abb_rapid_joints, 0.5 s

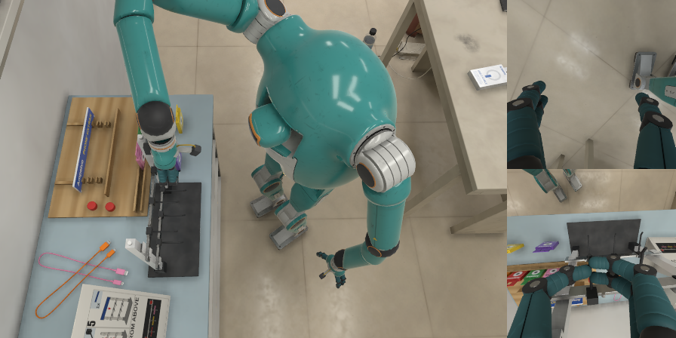R joints 125 49 -102 107 114 -66 14, 420 -47 1043, 8 6 -100, 49 86 9, 0, tips 0 -9 129, 12 5 131, -12 5 131. L joints 4 30 -69 40 -153 11 -42, 30 364 352, 0 0 -100, 2 -100 0, 126, tips 0 75 145, 12 -74 147, -12 -74 147. Torso joints 480. Base. Camera 452 364 1916, -23 -33 -92, -85 53 3
T_ROB_R: MoveAbsJ [125.2,49.3,-101.6,106.7,113.9,-65.9,14.3], vmax, fine, tool0;
T_ROB_R: g_MoveTo 0.0;
T_ROB_R: Set_thumb [0.0,-8.8,129.4];
T_ROB_R: Set_index [11.5,5.1,131.0];
T_ROB_R: Set_middle [-11.5,4.9,130.9];
T_ROB_L: MoveAbsJ [3.8,30.0,-69.4,40.1,-153.3,11.3,-41.6], vmax, fine, tool0;
T_ROB_L: g_MoveTo 126.1;
T_ROB_L: Set_thumb [0.0,75.1,145.5];
T_ROB_L: Set_index [11.5,-74.0,146.6];
T_ROB_L: Set_middle [-11.5,-74.0,146.6];
Set_torso [480.4];
Set_base [0.0,0.0,0.0];

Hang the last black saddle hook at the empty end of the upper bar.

T_ROB_R: MoveAbsJ [124.7,49.1,-101.8,106.9,113.3,-65.5,14.7], vmax, fine, tool0;
T_ROB_R: Set_thumb [0.0,5.2,119.4];
T_ROB_R: Set_index [11.5,-6.9,123.0];
T_ROB_R: Set_middle [-11.5,-7.1,122.9];
Set_base [-0.1,0.1,0.0];
